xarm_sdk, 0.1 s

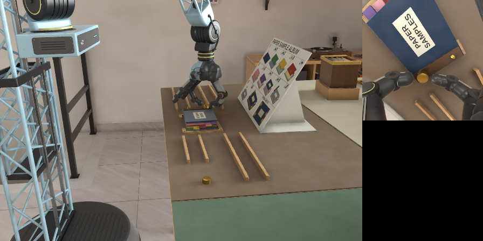R 615 -51 45, 0 0 -100, -83 56 0, 33, tips 0 -29 157, 30 125 157, 0 27 160, -30 125 157. Camera 526 -1330 448, -1 94 -34, 100 -1 -3
arm.set_servo_cartesian([615.3, -50.6, 45.4, 179.8, -0.1, -124.3])
arm.set_gripper_position(183)
arm.move_thumb(0.0, -29.1, 157.4)
arm.move_index(30.3, 124.8, 156.7)
arm.move_middle(0.0, 26.9, 159.6)
arm.move_ring(-30.3, 124.8, 156.6)

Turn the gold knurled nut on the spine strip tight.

arm.set_servo_cartesian([615.6, -50.7, 43.5, 179.8, -0.2, -100.6])
arm.set_gripper_position(184)
arm.move_thumb(0.0, -29.0, 157.5)
arm.move_index(30.3, 124.7, 156.8)
arm.move_middle(0.0, 26.9, 159.7)
arm.move_ring(-30.3, 124.7, 156.7)
